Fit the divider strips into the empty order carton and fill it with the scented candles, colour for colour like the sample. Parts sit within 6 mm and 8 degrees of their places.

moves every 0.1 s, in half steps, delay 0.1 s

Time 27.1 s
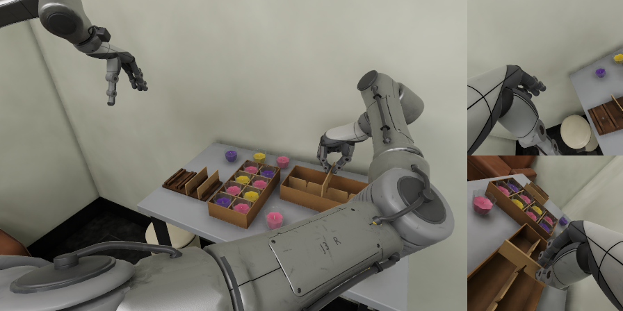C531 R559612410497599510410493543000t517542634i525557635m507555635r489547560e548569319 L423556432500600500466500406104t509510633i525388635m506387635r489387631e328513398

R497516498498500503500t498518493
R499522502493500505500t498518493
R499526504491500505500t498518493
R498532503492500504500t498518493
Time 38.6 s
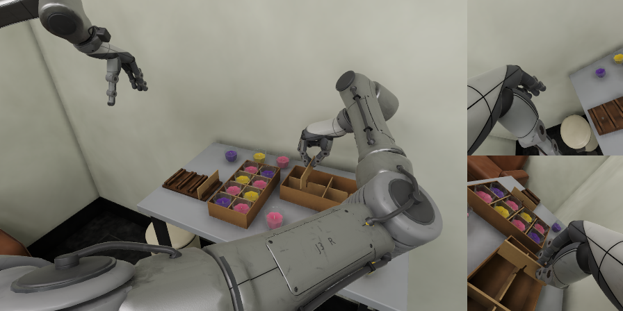C531 R547611418493599512412488546000t517544634i525558635m507557635r489546560e546572321 L423556432500600500466500406104t509510633i525388635m506387635r489387631e328513398

R497512495t498518493
R498516496496500502500t498518493
R500522500492500504500t498518493
R500528503491500505500t498518493
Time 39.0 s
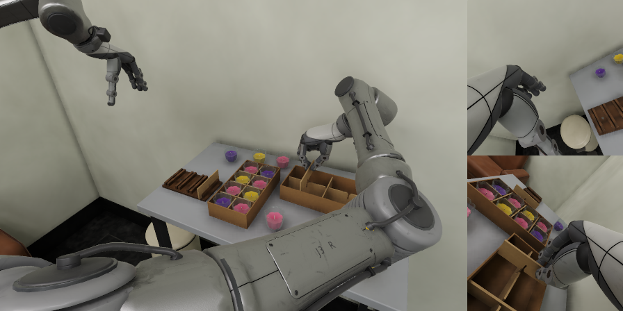C531 R547615417492599510412488546000t517544634i525558635m507557635r489546560e545574323 L423556432500600500466500406104t509510633i525388635m506387635r489387631e328513398

R500532503492500504500t498518493
R499532502495500503500t498518493
R498532499t498518493
R497524498t498518493
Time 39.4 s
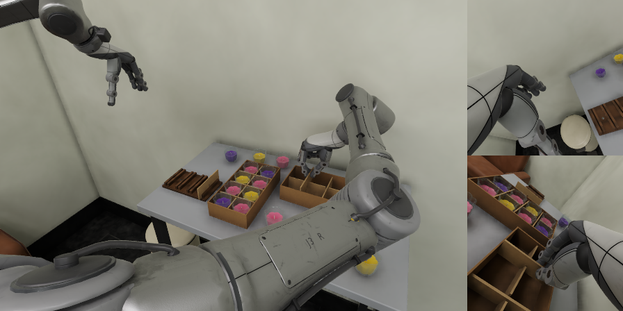C531 R547621418489599506413488547000t517544634i525558635m507557635r489546560e542575327 L423556433500600500466500406104t509510633i525388635m506387635r489387631e328513398

R497510498t497518493
Rt497518493
Rt497518493
Rt497518493m500492496
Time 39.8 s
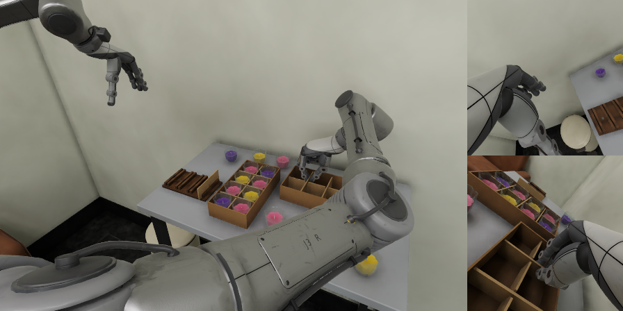C531 R547624418489599506413488547000t517544634i525558635m507557635r489546560e542576327 L423556432500600500466500406104t509510633i525388635m506387635r489387631e328513398

Rt497518493
Rt497518493m499492496
R498498496t497518493
Rt497518493
Rt497518493
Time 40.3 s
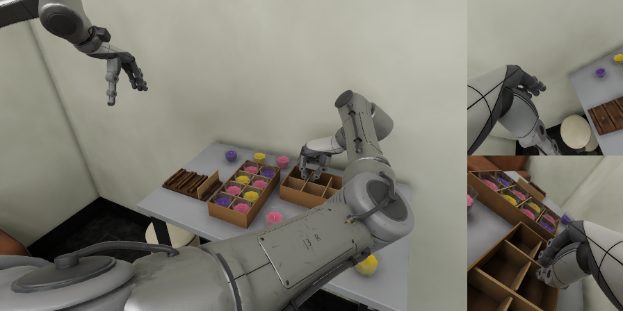C531 R547624418489599506413488547000t517544634i525558635m507557635r489546560e542576327 L423556432500600500466500406104t509510633i525388635m506387635r489387631e328513398

Rt497518493
Rt497518493
Rt497514495i498493498m500494497
Rt499505498i499498499m500498499
R498500496t500499500i500500499m500501500
Ri500501500
Rm500501500
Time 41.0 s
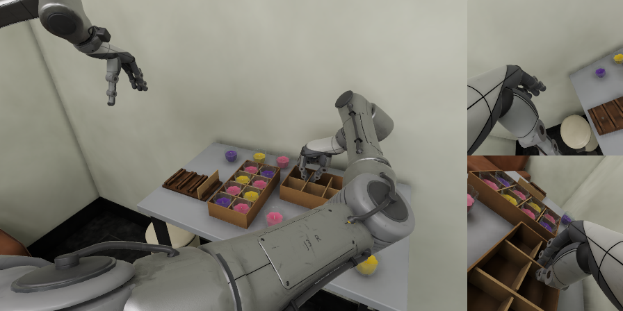C531 R547624418489599506413488547001t517542634i525559635m507558635r489546560e542576327 L423556432500600500466500406104t509510633i525388635m506387635r489387631e328513398

Rt500499500i500501500m500501500
R497496498t500497500i500503500m500503500
R497474498t499493500i501508500m500508500r500499503
R496450499t498490500i500510500m500510500r500498506
R482438501i500507500m500508500r500497507e507472501
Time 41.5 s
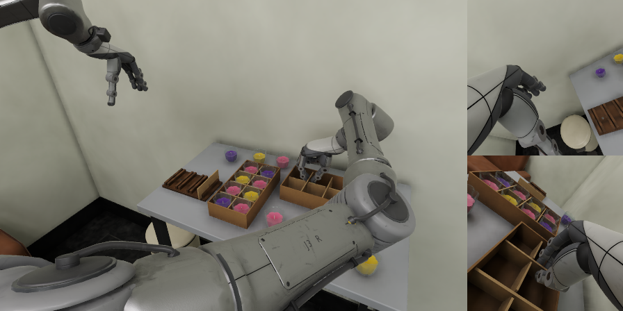C531 R548621418489599506413488547012t516537634i526565635m507564635r489546562e543574326 L424556433500600500466500406104t509510633i525388635m506387635r489387631e328513398

R463444502r500498507
R432462505
R404480509r500500503
R389492512498500499500
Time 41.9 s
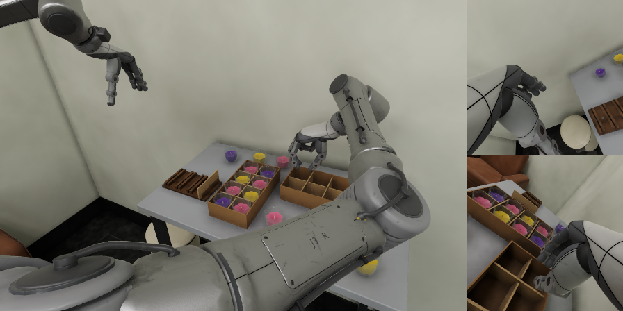C531 R538612419490599506412488547023t515531634i525570635m507570635r489543570e545574323 L423556432500600500466500406104t509510633i525388635m506387635r489387631e328513398

R386494512
R383498512
R383500512500500500500
R386498512e480512522
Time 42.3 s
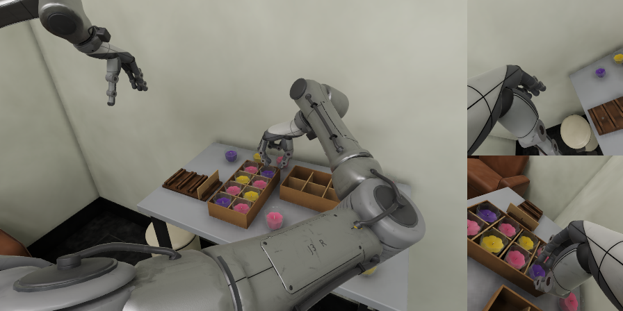C531 R515611422491599505412490547024t515531634i525570635m507570635r489543571e542578325 L423556432500600500466500406104t509510633i525388635m506387635r489387631e328513398

R386498512500500500500
R386496512
R386500512500500500500
R395504511
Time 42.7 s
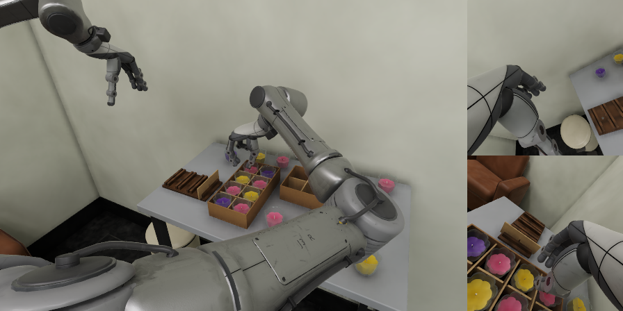C531 R492611425492600504412491547024t515531634i525570635m507570635r489543571e537580331 L423556432500600500466500406104t509510633i525388635m506387635r489387631e328513398

R404510509501500498500
R429520506
R458530502500500500500
R483524499
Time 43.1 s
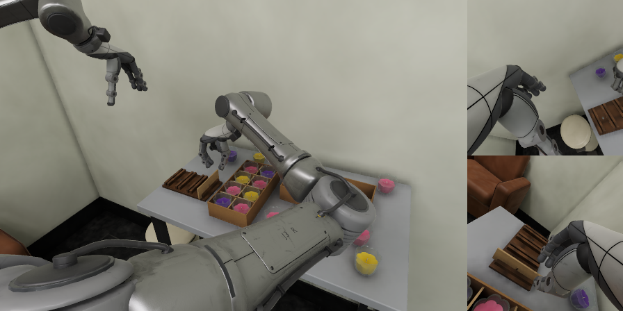C531 R475615427493600504412492547024t515531634i525570635m507570635r489543571e532584335 L423556433500600500466500406104t509510633i525388635m506387635r489387631e328513398

hold
hold
hold
hold
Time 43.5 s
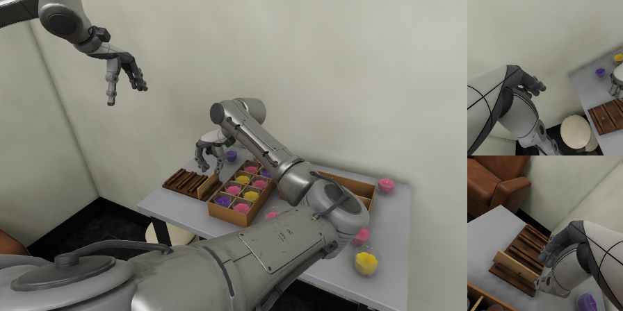C531 R473617427492600504412491547024t515531634i525570635m507570635r489543571e531585335 L423556432500600500466500406104t509510633i525388635m506387635r489387631e328513398

hold
R503500500
hold
hold
hold
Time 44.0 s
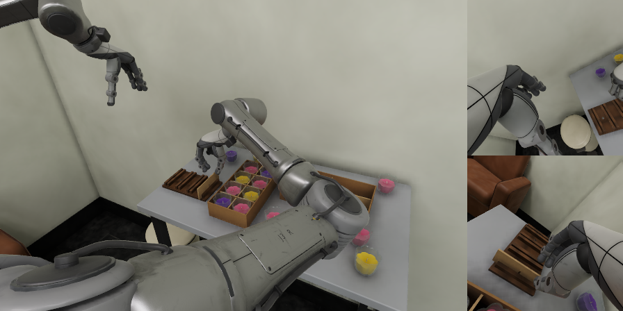C531 R474617427492600504412491548024t515531634i525570635m507570635r489543571e531585335 L423556433500600500466500406104t509510633i525388635m506387635r489387631e328513398

R500514497t501503500i500498500m500497500
R500528497t501505500i500496500m500495500
R500528497
R498516499t501504500i500496500m500495500
R498506499t501504500i500496500m500495500
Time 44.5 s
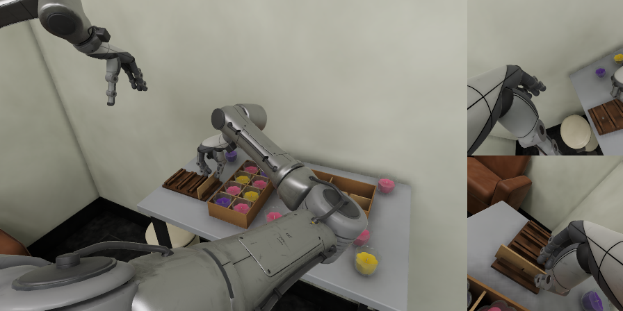C531 R474622427492600504412491547015t516535634i525567635m507566635r489543571e531587335 L423556433500600500466500406104t509510633i525388635m506387635r489387631e328513398

Ri500496500m500495500
Rt501504500i500496500m500495500
Ri500496500m500495500
Rt501504500i500496500m500495500
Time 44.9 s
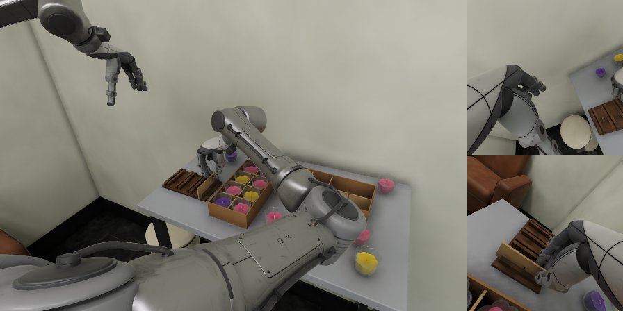C531 R474623427492600504412491548004t517540634i526562635m507559635r489543571e531588335 L423556432500600500466500406104t509510633i525388635m506387635r489387631e328513398

R500496497t501504500i500496500
R500484497t500499500i500495500m500500499
R500468497t500504498i500499499m499497498
R500452497t501512496i499497498m499493497r500501498
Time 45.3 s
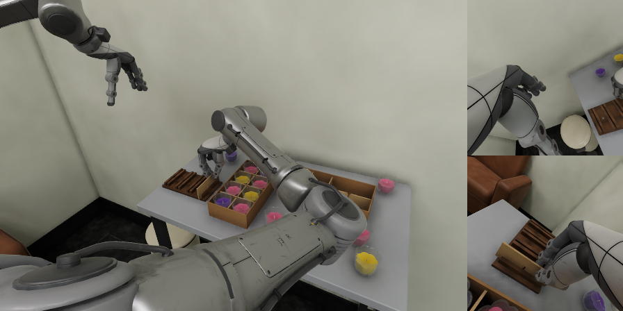C531 R474621427492600504412491547001t517540635i526557636m507557635r489543571e531586335 L423556433500600500466500406104t509510633i525388635m506387635r489387631e328513398

R500444497t502520493i498495497m499491496r500500497
R500446497t502520493i498492497m499491496r500500497
R498456499t502518493r500500497
R498474499t501518493i498491496r500500497
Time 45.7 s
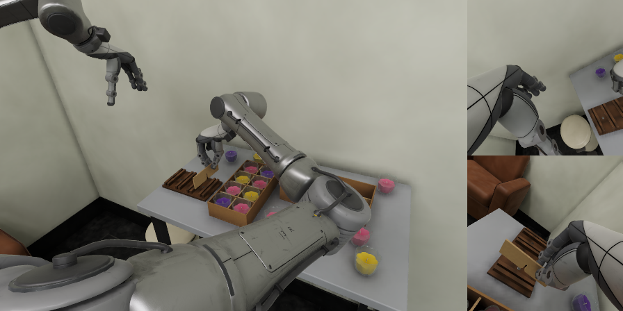C531 R474611427493600504412491548000t517543634i525558635m506556635r489543568e532581336 L423556432500600500466500406104t509510633i525388635m506387635r489387631e328513398

Rt501518493m500491495r500500497
Rt501518493r500501497
Rt501518493r500501497
R502494497t501518493r500501497
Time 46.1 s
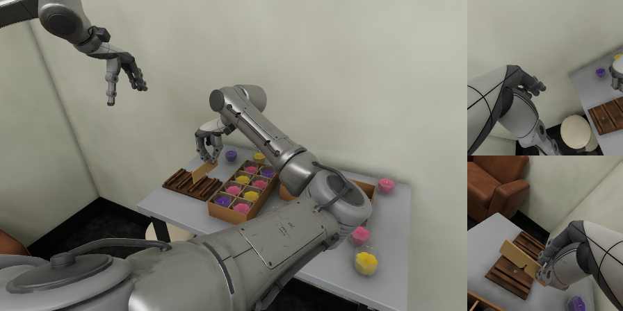C531 R474609427492600504412491548000t517543634i525558635m507556635r489544564e532581336 L423556433500600500466500406104t509510633i525388635m506387635r489387631e328513398

R518480494t501518493e510484497
R537466488t501518493r500501498
R569468480t501518493
R594482475t501518493r500502499
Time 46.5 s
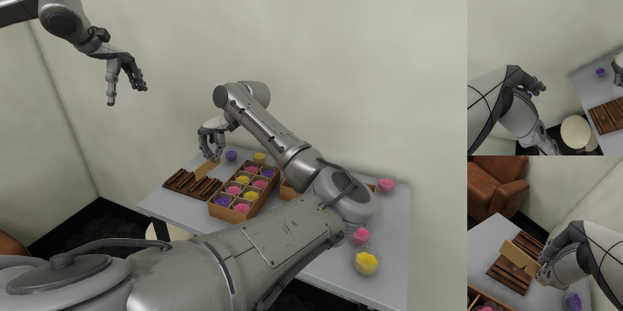C531 R479605426493600504412491547000t517543634i525558635m507556635r489545561e536577334 L423556433500600500466500406104t509510633i525388635m506387635r489387631e328513398

R610494470503498500500t501518493
R613498469t501518493
R613498469501498498500t500518493
R612498471501498498500t500518493
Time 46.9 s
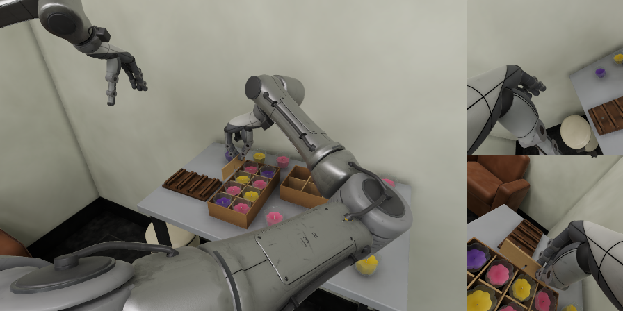C531 R501603420492600506412491547000t517543634i525558635m507556635r489547560e544576324 L423556432500600500466500406104t509510633i525388635m506387635r489387631e328513398

R612498471501498498500t500518493
R610498470501498498500t500518493e520480475
R610498470501498498500t500518493
R610498470502498497500t500518493
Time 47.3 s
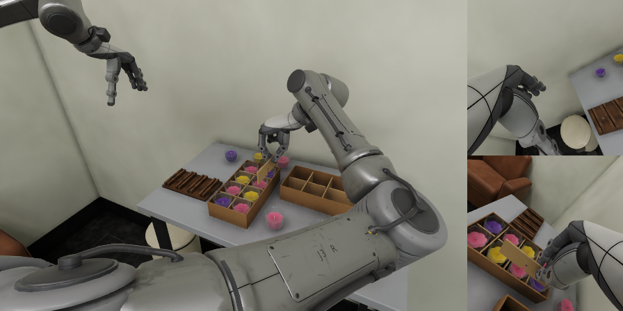C531 R524603414493599507411490545000t517543634i525558635m507556635r489547560e549572317 L423556432500600500466500406104t509510633i525388635m506387635r489387631e328513398

R610498470502498497500t500518493i498492497
R610498470t500518493
R610498470500498497500t500518493
R609498471501496496500t500518493
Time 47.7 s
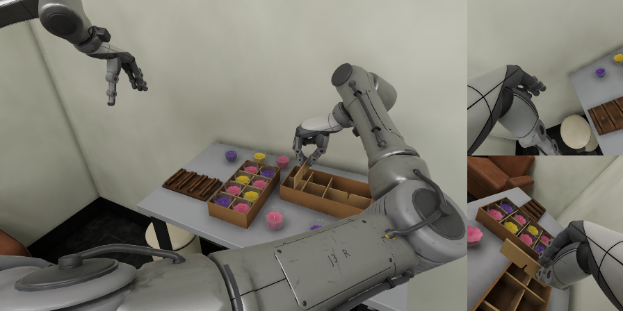C531 R548604408493599509411490544000t517543634i525558635m507556635r489547560e550569314 L423556432500600500466500406104t509510633i525388635m506387635r489387631e328513398

R602502474t500518493
R593510476t500518493
R565520482500500497500t500517493
R537530488t499517493
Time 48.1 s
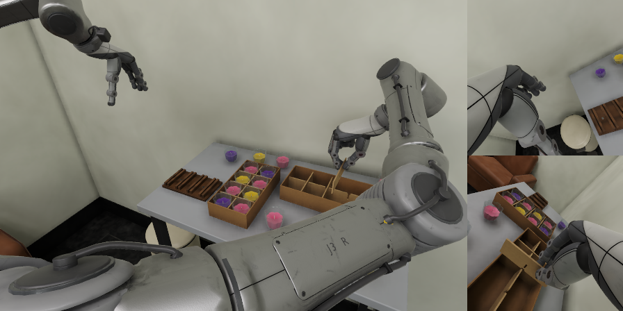C531 R569605403494599509410490542000t517543634i525558635m507556635r489547560e549564320 L424556432500600500466500406104t509510633i525388635m506387635r489387631e328513398

R515522494500500497500t499518493
R502506497t499518493
Rt499518493
Rt499518493
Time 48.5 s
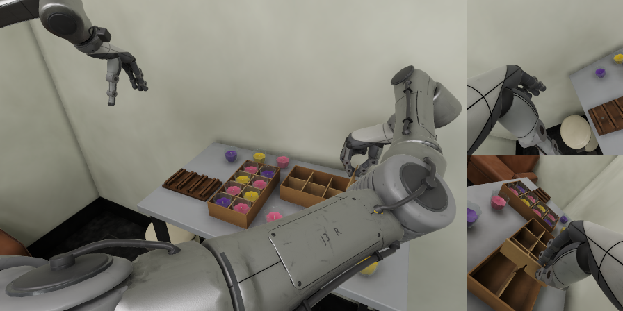C531 R572609402495599510410491542000t517543634i525558635m507556635r489547560e548565321 L424556432500600500466500406104t509510633i525388635m506387635r489387631e328513398

Rt499518493
Rt499517493
R494498498t499517493m499492496
R493496499t499518493
R494496498t499518493
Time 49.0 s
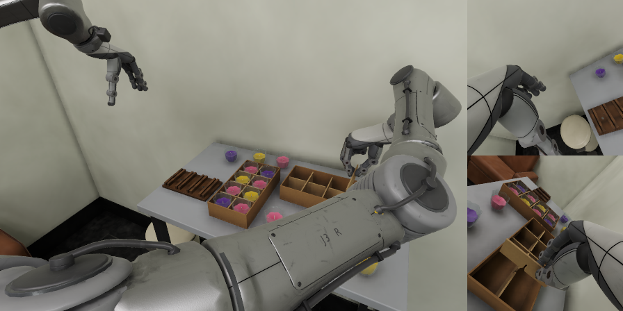C531 R572609403495599509410491542000t517543634i525558635m507556635r489547560e548565321 L424556432500600500466500406104t509510633i525388635m506387635r489387631e328513398

Rt499517493
Rt498517493
Rt498517493
R494498495t498517493 B501500500
R491498493t498517493 B503499500
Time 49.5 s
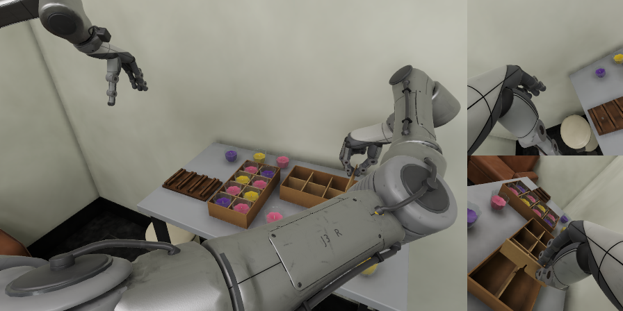C531 R572609403495599509410491542000t517543634i525558635m507556635r489547560e548565321 L424556432500600500466500406104t509510633i525388635m506387635r489387631e328513399

R487498487t498517493 B506497500
R482498484t498517493e513508474 B509495500
R479498481t498517493e516506470 B512494500
R480498480t498517493 B513494500
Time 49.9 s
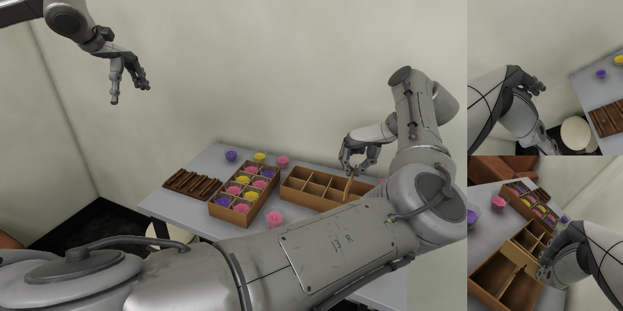C531 R571609402495599509410492542000t517543634i525558635m507556635r489547560e554567317 L426556435500600500466500406104t509510633i525388635m506387635r489387631e331513401

R480498480t498517493 B512495500
R481496482t498517493 B510496500
R484496485t498517493 B507497500
R489496491t497517493 B504498500
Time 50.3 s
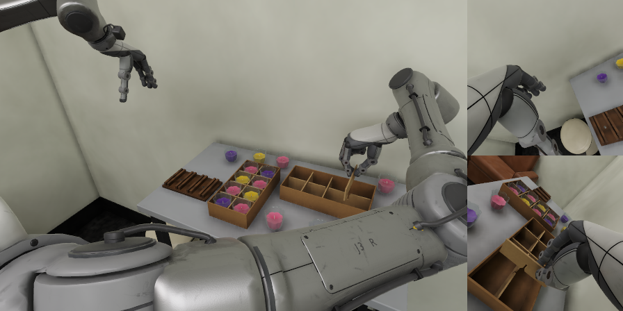C531 R572609403495599509410492542000t517543634i525558635m507556635r489547560e559568314 L429556439500600500466500406104t509510633i525388635m506387635r489387631e334513404

Rt497517493
Rt497517493
R497496498t497517493
Rt497517493
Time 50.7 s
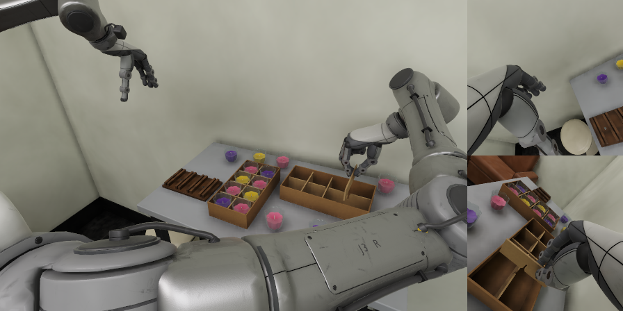C531 R571609403495599509410492542000t517543634i525558635m507555635r489547560e560569313 L430556439500600500466500406104t509510633i525388635m506387635r489387631e334513405

Rt497517493
Rt497517493
Rt497517493i499492497
Rt497517493
Rt497517493
Rt497517493
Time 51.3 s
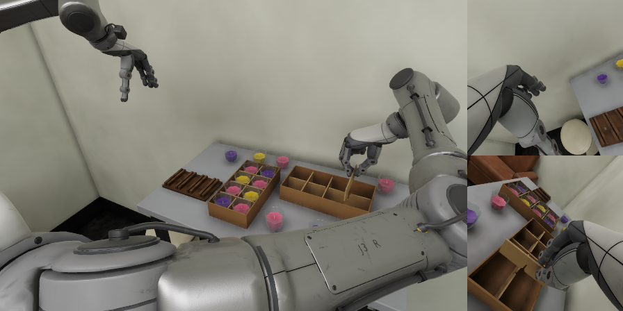C531 R572609403495599509410491542000t517543634i526558635m507556635r489547560e560569313 L430556439500600500466500406104t509510633i525388635m506387635r489387631e334513405

Rt496517493
R497502498t496517493
R497506498499498502500t496517493
R497510498t496517493
R495512496t496517493
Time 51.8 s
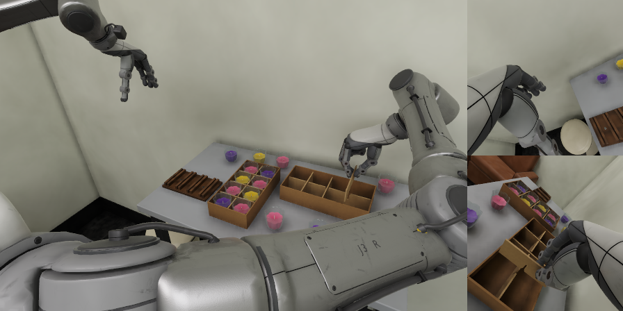C531 R572610402494599509409491541000t517543634i526558635m507556635r489547560e559569314 L430556439500600500466500406104t509510633i525388635m506387635r489387631e334513405

R494514495t496517493
R495514496500500500500t496517493
R497518500496500502500t496517493
R500524503491500505500t496517493
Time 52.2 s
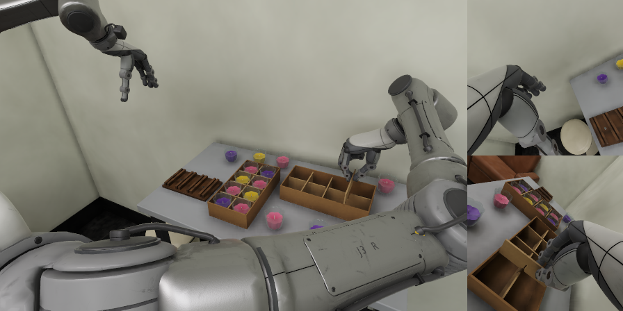C531 R571614402494599508409491541000t517543634i526558635m507555635r489547560e559571315 L430556439500600500466500406104t509510633i525388635m506387635r489387631e334513405

R500530503491500505500t496517493
R499532502492500504500t496517493
R498532499t496517493
R496528499t496517493
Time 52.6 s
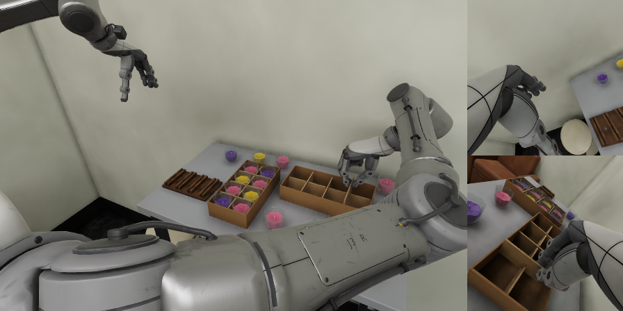C531 R572621403490599502410490542000t517543633i526558635m507555635r489547560e556573320 L430556439500600500466500406104t509510633i525388635m506387635r489387631e334513405

R497518498t496517493
Rt496517493
Rt496517493
Rt496517493
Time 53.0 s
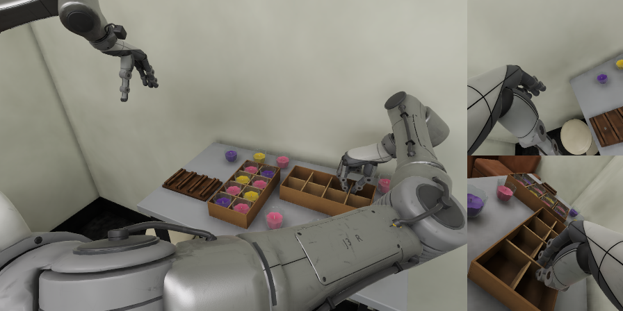C531 R572624403490599502410490542000t517543633i526558635m507555635r489547560e556574321 L430556439500600500466500406104t509510633i525388635m506387635r489387631e334513405

Rt496513495i499494498m499494497
R497500498t499504498i500498499m500498499
R497502498t500499500i500501500m500501500
hold
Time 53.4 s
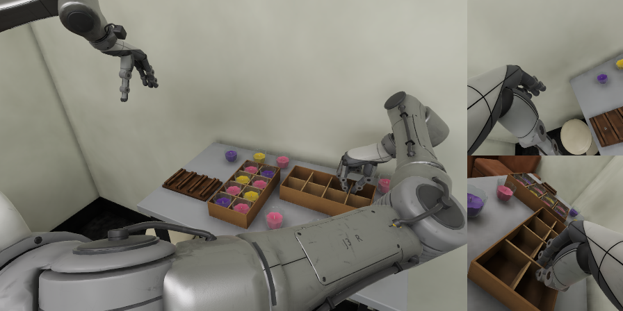C531 R572624403490600502410490542000t517541634i526558635m507556635r489547560e556574320 L430556439500600500466500406104t509510633i525388635m506387635r489387631e334513405

Ri500501500m500501500
Rt500499500i500501500m500501500
R498496499t500497500i500503500m500503500
R497478498t499493500i500507500m500509500r500499503
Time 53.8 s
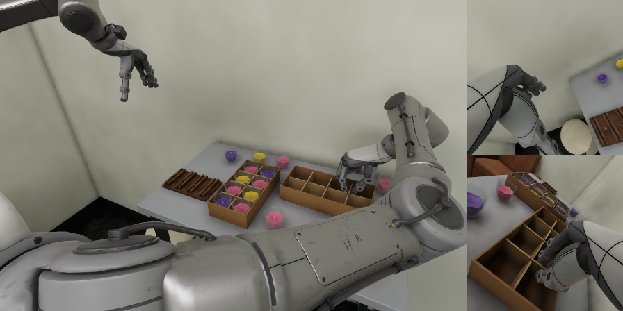C531 R572624403490600502410490542003t517540634i526560635m507558635r489547560e556574321 L430556439500600500466500406104t509510633i525388635m506387635r489387631e334513405

R497460498t498490500i500510500m500513500r500497507
R501444498t499493500m500510500r500497507
R509440502500502500500r500498506
R522450507500514500500r500499504
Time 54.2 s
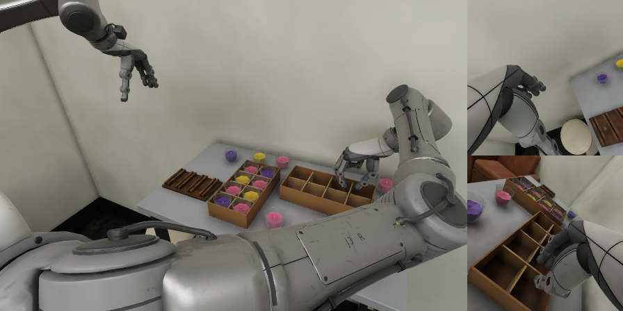C531 R572617403490600502410490542023t515531634i526570635m507570635r489544567e556570321 L430556439500600500466500406104t509510633i525388635m506387635r489387631e334513405

R534466509498524499500r500500503
R539482508497528498500
R535490507498524499500
R519494505500514497500
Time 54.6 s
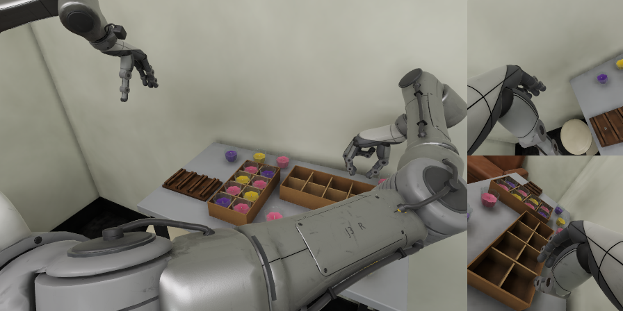C531 R580611405491600502417491556024t515530634i526570635m507571635r489544571e556566323 L430556439500600500466500406104t509510633i525388635m506387635r489387631e334513405

R504496501
hold
R497498498
hold
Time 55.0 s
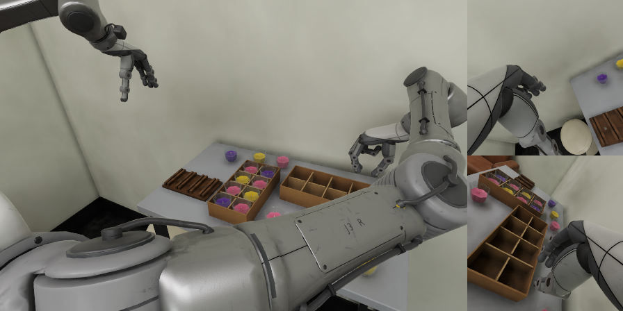C531 R582611405492600503420492559024t515530634i526570635m507571635r489544571e556566323 L430556439500600500466500406104t509510633i525388635m506387635r489387631e334513405

hold
Rt500500501i500501501
Rt499496501i499507502m500496498
Rt497484503i497520503m499483485
Rt495470501i494531501m499475464
Rt495467498i495530498m500482457
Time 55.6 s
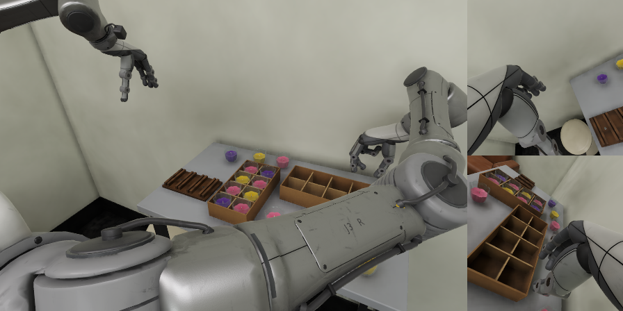C531 R582611406492600503420492559042t512514637i523592639m506552616r489544571e556566323 L430556439500600500466500406104t509510633i525388635m506387635r489387631e334513405

Rt497476496i494520496m501494467
Rm501500484
hold
Rm500501496
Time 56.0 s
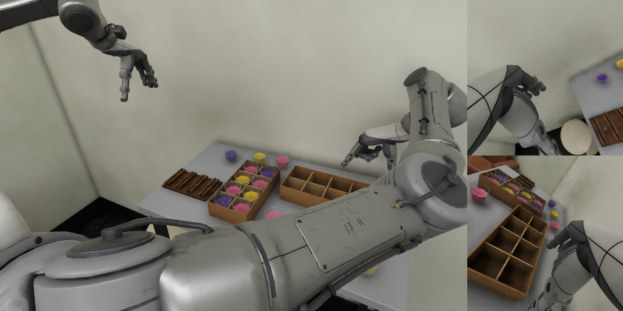C531 R582611406492600503420492559072t509490633i517611635m507546583r489544571e556566323 L430556439500600500466500406104t509510633i525388635m506387635r489387631e334513405

R497496498500502500500t501505501i499498501
R506498499500514500500t501508501i499495501
R515498504498528499500t502510501i500492501e506498482
R520498503497536498500t502510500i500491500
